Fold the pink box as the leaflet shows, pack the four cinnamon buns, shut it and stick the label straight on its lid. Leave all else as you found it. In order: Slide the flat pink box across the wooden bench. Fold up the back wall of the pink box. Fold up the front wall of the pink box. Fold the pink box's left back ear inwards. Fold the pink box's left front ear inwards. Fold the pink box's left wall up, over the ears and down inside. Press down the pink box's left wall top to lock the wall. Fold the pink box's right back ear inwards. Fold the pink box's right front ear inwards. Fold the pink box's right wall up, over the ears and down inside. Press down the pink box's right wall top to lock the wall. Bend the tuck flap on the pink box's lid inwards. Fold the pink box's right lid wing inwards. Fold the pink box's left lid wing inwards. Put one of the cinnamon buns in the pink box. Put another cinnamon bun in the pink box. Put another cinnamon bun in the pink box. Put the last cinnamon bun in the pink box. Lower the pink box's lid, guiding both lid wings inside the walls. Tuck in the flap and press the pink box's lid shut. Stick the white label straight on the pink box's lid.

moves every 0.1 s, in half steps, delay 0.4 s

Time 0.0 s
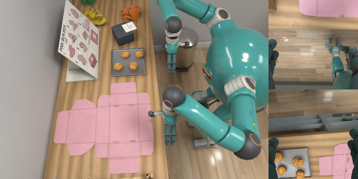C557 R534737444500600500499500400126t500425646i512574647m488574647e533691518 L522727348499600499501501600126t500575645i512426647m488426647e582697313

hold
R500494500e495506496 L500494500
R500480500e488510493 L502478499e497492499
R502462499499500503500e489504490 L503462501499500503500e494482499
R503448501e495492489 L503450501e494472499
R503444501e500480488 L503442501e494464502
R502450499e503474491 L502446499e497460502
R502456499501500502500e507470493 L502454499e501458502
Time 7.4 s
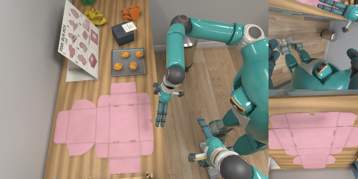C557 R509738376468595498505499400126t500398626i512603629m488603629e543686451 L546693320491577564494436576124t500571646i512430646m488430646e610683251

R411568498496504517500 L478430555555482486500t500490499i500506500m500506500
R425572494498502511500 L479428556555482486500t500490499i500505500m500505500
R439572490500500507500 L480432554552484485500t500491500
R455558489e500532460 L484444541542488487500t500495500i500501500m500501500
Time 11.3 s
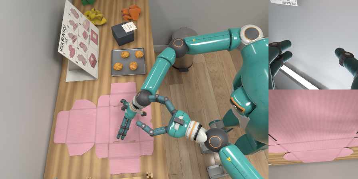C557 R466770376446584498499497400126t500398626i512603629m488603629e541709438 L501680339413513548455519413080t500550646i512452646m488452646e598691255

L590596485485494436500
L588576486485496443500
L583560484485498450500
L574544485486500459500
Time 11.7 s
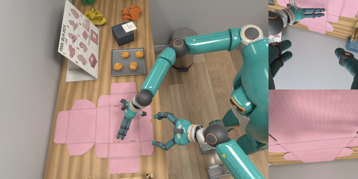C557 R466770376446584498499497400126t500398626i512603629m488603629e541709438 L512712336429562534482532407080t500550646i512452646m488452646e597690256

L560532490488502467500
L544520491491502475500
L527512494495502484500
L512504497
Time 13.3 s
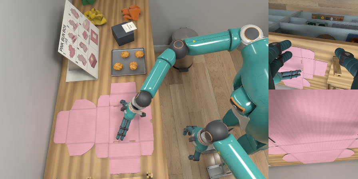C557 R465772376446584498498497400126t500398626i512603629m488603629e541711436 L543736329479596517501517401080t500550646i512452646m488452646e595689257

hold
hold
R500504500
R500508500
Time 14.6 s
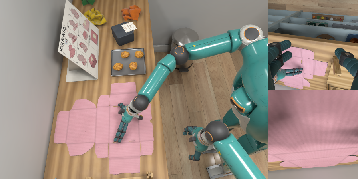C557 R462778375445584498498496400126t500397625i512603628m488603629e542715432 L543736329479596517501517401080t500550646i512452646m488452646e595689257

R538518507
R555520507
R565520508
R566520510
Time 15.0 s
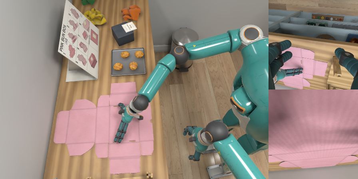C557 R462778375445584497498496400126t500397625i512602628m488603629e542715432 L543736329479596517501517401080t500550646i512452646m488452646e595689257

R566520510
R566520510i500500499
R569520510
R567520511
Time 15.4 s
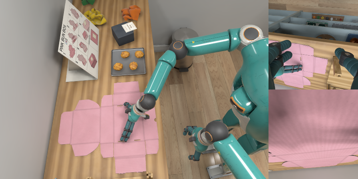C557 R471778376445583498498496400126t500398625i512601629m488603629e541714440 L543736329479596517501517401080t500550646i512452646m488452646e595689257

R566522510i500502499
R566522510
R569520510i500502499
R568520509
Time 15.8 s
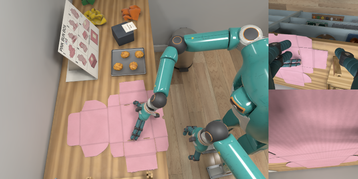C557 R484778378445583498498496400126t500398625i512601630m488603629e542714448 L543736329479596517501517402080t500550646i512452646m488452646e595689257

R558518508i500497502
R545518507i500496503
R529518505i500495504
hold
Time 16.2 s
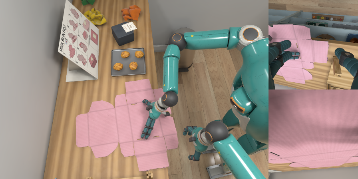C557 R497779380445584498498497400126t500398625i512605626m488603629e542714453 L543736329479596517501517402080t500550646i512452646m488452646e595689257

R509518503t500501501i500495503
hold
Ri500495503
R509520506499504498500
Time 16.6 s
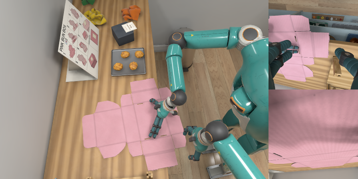C557 R506779380445584498498497400126t500398625i512604627m488603629e542715455 L543736329479596517501517401080t500550646i512452646m488452646e595689257

R510520505
R513522506502508499500i500497502
R519522507501514497500
R522520507501516497500
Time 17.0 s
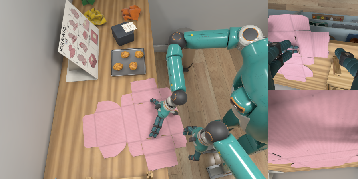C557 R506778380445584498499496400126t500397625i512602629m488603629e543715455 L543736329479596517501517401080t500550646i512452646m488452646e595689257

R522520507502516499500t500502502
R519520507500514500500i500497502
R515520505500510500500
R512520504501506497500t500503502
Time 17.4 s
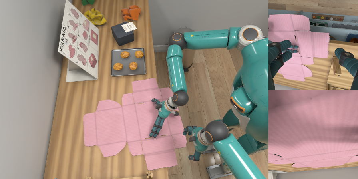C557 R508778380445584500493496400126t500397625i512602629m488603629e542716454 L543736329479596517501517401080t500550646i512452646m488452646e595689257

R509520503501504497500i500498502
hold
Rt500503502i500497502
Rm500499500
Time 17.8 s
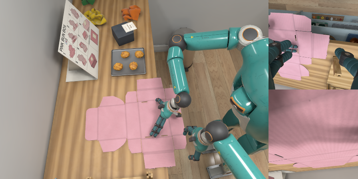C557 R510778381445583505485496401126t500397625i512602629m488603629e542717452 L543736329479596517501517401080t500550646i512452646m488452646e595689257

R507512500t500510509i500488508m500489507 L499504506
R506500501t500512511i500486509m500487508 L498512516499498503500
R503480505499502498500m500487508 L498522530498498508500
R495458508495500496500t500500499i500487509m500489507 L500530540498498511500
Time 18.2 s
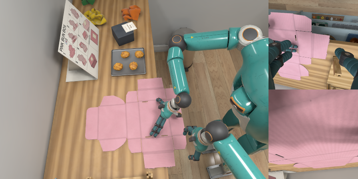C557 R510779382446584506484497401126t500398625i512603628m488603629e542717452 L543736329479596517501517401080t500550646i512452646m488452646e595689257

R478448521488500489500i500489507m500487508 L500534548497498514500
R463452538476500477500i500487509m500488508 L498536549497498514500
R450458551467500467500i500487508m500489506 L499536550497498514500
R444460560462500463500i500487506m500489504 L499536550497496514500
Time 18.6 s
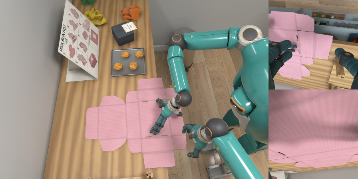C557 R511775382447585505483496402126t500407634i512592636m488589637e542716453 L543739334475596515501516401080t500550646i512452646m488452646e593690258

R441460560462500463500i500486503m500488502 L500538548497496514500
R441462560460500464500i500488501m500487501 L500538548497498514500
R444468558460496471500i500489500m500489500 L500536548497498514500
R447476558458494482500i500489500m500490500 L500536548498498511500
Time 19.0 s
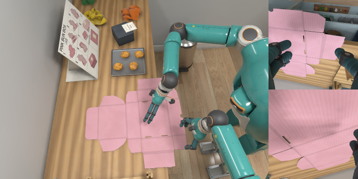C557 R503765390464593488481480404126t500401628i512578645m488575646e545710467 L542746345465593513501514401080t500550646i512452646m488452646e585694264

R450486556457492497500t500499499i500489499m500490499 L500536548498498511500
R455494555457490511500i500489500m500489500 L498536549497496514500
R458500553455490522500t500499499i500489500m500489500 L498536549497496514500
R457504554455490527500t500505504i500495500m500495500 L501536549497498514500
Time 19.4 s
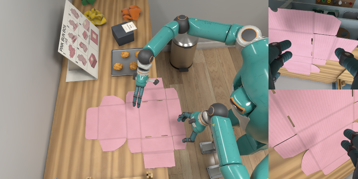C557 R491757402486591460475458413126t500401628i512561647m488560647e550710479 L542753355455589510502513401080t500550646i512452646m488452646e575700273

R455506553455490527500t500517512i500486500m500486500 L500538548497498514500
R454506551454490528500t500507506i500495500m500496500 L500538548497498514500
R458508546458492527500t500508507i500498500 L499536543498498511500
R466512539465494523500t500511508 L501534538498498511500
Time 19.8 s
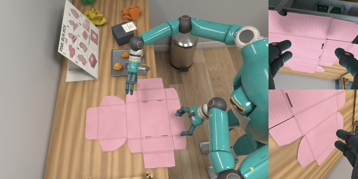C557 R481754414483571432486430430126t500400627i512548647m488547647e556718488 L541761365447584507504511401080t500550646i512452646m488452646e567708285

R475514524475494516500t500520510 L500532526498498508500
R482518509483496511500t500525507m500501500 L499530517499500506500e496516524
R488520496493498507500t500524503 L500528507e500512512
R495526489t500519501 L501528502e502514503
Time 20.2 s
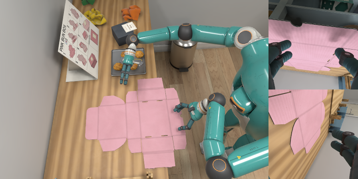C557 R471755424477541412505410456114t500411637i512542647m488542647e559730487 L541768375439579505504509401080t500550646i512452646m488452646e562715298

R496524483t500515500 L503528501
R496520476t500513500 L501522502
R494512466t500511500i500491499m500492499 L500514500t500499500
R493508452t500522498i500481497m500481497 L499510498
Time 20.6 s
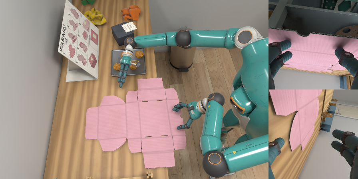C557 R468758426476530407513407467086t500440646i512543647m488542647e556734479 L541775379436577504504508400080t500550646i512452646m488452646e561720304

R491504446t500499500i500501500m500501500e490500478
R490500444t500501500i500503501m500503501e490496478
R491498446499500503500t500504500i500499501m500499501
R493496452500498504500t500506500 L498500501
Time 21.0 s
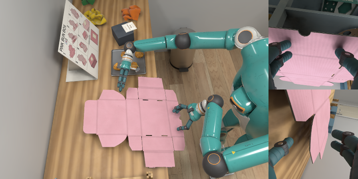C557 R467762420476530408513407466065t500456646i512538646m488538646e555736475 L541779379436577504504508400080t500549646i512452646m488452646e561722304

R494496466502498506500t500512500i500489500m500489500 L496490500
R496496479503498505500t500505499i500496499m500496499 L491474501
R498498489t500516496i500488497m500488497 L478466500500500504500
R500500496t500504500i500498500m500497500 L463464498501498509500
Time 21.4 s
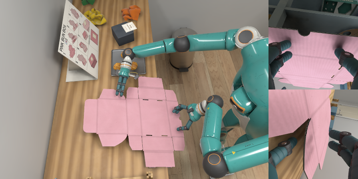C557 R465762408476530407514407467054t500463645i512535647m488534647e553736470 L541779379436577504504508400080t500549646i512452646m488452646e561723304

Rt500513497i500490498m500490498 L440472496500498512500
R498502501t500519493i500485496m500485496 L420482494501498516500
R498502501t500496501i500502501m500503501 L414490496501498521500e500488496
Rt500487505 L421498496500500519500e500494500
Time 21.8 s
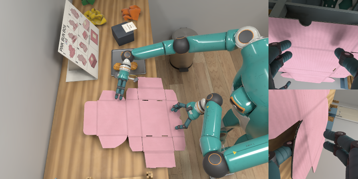C557 R464761404477530408517408465032t500475644i512524645m488524645e552736467 L538773379434575504504509400080t500549646i512452646m488452646e561720304

R499502503t500483506 L438506497500500514500e500502500
Rt500490502 L462516496499500510500e501510502
R500502500 L481516500502500506500
R500500500498500501500 L493514500
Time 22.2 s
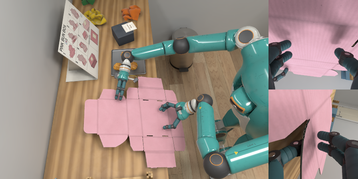C557 R464762403477530408517408465019t500482643i512518644m488518645e552736467 L521770378426567503505510401080t500549646i512452646m488452646e561716302

Rt500501500 L500514500
Rt500503500
Rt500504499
Rt500505499
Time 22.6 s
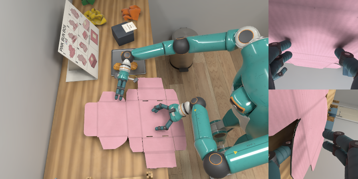C557 R464762404477530408517408465040t500468647i512525646m488525646e552736466 L513772377421562503504510401080t500549646i512452646m488452646e561717303

Rt500506499 L502508499502500499500
Rt500506499 L502512499
L502516499t500501500
Rt500505499 L502518499
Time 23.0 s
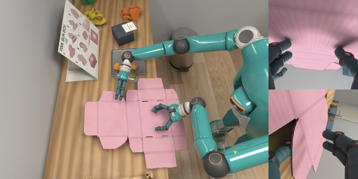C557 R464762404477530407518408466040t500468647i512525646m488525646e552736466 L513772377421561502504510401080t500549645i512452646m488452646e561718303

Rt500505499 L502520499
hold
Rt500505499
hold
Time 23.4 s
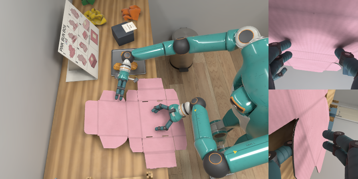C557 R464762404477530407518408466036t500472646i512525646m488525646e552736466 L513773377421561502504509401080t500549645i512452646m488452646e561718303

Lt500500501i500499501
hold
R502494496503496508500 L502520499
R509488492506488517500
R520478490510482530500t500505499 L502522499
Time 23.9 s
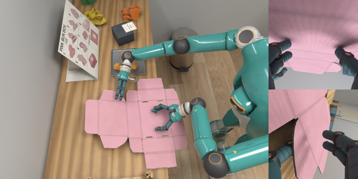C557 R464762404477530407517408466035t500473646i512525646m488525646e552736466 L513773378420560502504509401080t500549645i512452646m488452646e561719303

R532466487511476543500
R545460492513472549500 Li500498500
R554458499513472549500e524498556 L502522499
R563462502514474548500 Lt500499500
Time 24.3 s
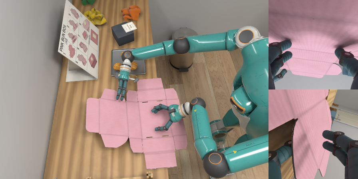C557 R465761403478530407524410465035t500473646i512525646m488525646e552736467 L513773378420560502505510401080t500549646i512453647m488452646e561719303

R570468505514474548500
R573478505512474547500t500503499 Li500498500
R573488505510474546500
R572498508511474543500t500502499
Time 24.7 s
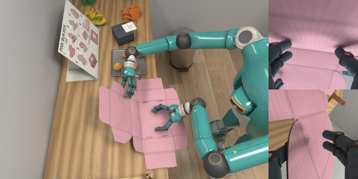C557 R475753402485533407560428465034t500474645i512525646m488525646e556736476 L513773378420560502505510401080t500549646i512453647m488452646e561719304

R573508510510474541500
R570520509509476540500e543510541
R568528509509476540500
R561536510508476538500t500501500
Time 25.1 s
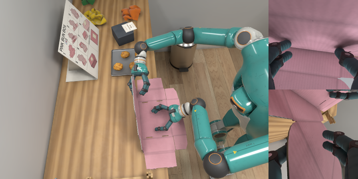C557 R492748403490538408589462474033t500475645i512525646m488525646e564738488 L513773377420560502505510401080t500549645i512452646m488452646e561719303

R554540510506478534500
R538534507505484526500
R519520504503490512500t500500499i500502501m500501501
R503504501500498500500t500496499i500506500m500506500
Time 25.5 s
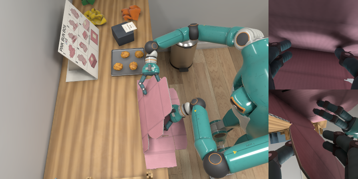C557 R508753405494542409599492490033t500475645i512525646m488525646e573740496 L513773377420560502505510401080t500549645i512452646m488452646e561720303

R492492498499504491500t500496499m500507500 Li500498501
R471476495496512479500t500497500m500506500
R448460493494520466500t500498500m500502500 L502522499
R431458490492526458500m500499500e454470477
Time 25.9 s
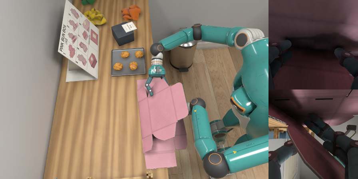C557 R515758407496544410600508500037t500472645i512526647m488526647e579744499 L513773377420560502505510401080t500549645i512452646m488452646e561720303

R420464490490528454500t500497500i500502500m500501500
R428474511491524460500t500497500 Li500497500
R446484542494516473500t500497501 L502524499
R462488574497508488500
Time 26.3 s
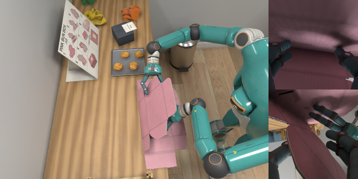C557 R508752405494541409599490489046t500468645i512531646m488532647e575742497 L513773377420560502504510401080t500549645i512452647m488452646e561720303

R472488592i500501500
R482492586t500501500e506480520
R487494568t500502500 Lt500501500
R491498541 Lt500501501
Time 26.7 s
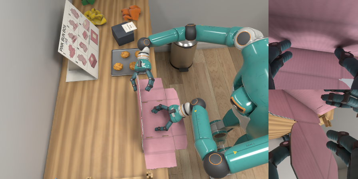C557 R495747408491538408591466477051t500465645i512532646m488532647e568737493 L513773377420560502504510401080t500549645i512452647m488452646e561719303

hold
hold
hold
hold
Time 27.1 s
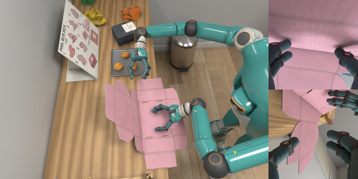C557 R491745427490538408590464476051t500465646i512533646m488533647e569734496 L513773377420560502504510401080t500549645i512452647m488452646e561720303

hold
R493502500
R493504500
Lt500501500
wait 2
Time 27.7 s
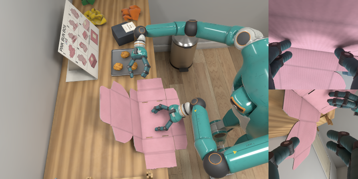C557 R491745428490538408590465476050t500465646i512533646m488533647e569733496 L513773377420560502505509401080t500549646i512452647m488452646e561720303

R502504499505506490500t500496499i500505500m500505500 L502516499t500496500i500504500m500505500
R506506498510514479500 L504506500t500488500i500512500m500512500
R511508495515524469500t500496500 L513494501502500492500m500512500
R516510495520530461500 L525480505500500488500t500490500i500512500m500512500
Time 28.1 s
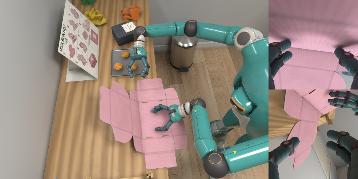C557 R490745428490538408590465476050t500465646i512533646m488533647e569733496 L513773377420560502505510401080t500549646i512452647m488452646e561720303

R520512494524532456500 L549476513496500483500t500489500i500512500m500512500
R520514494523532454500m500501500e500448514 L574486519495500474500t500489500i500512500m500511500e493482522
R517516494523534454500 L588496522495500470500t500494500i500506500m500505500
R516514495523534454500 L591496522494500468500t500495500i500505500m500504500
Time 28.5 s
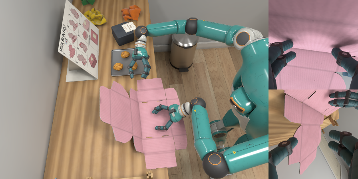C557 R492746427487546412582454465058t500462645i512537646m488537647e570731499 L514773378422563502505510401063t500541646i512459647m488461646e561719303

R517514494523532454500 L591502520494500468500t500493498i500505499m500505499
R517514494523532454500 L588504514496500472500t500481494i500514496m500514496
R516514492524532456500 L578510507498500475500t500495499i500504499m500503499
R515514486525530458500 L566512503500500478500t500505502i500498501m500496501e499510510
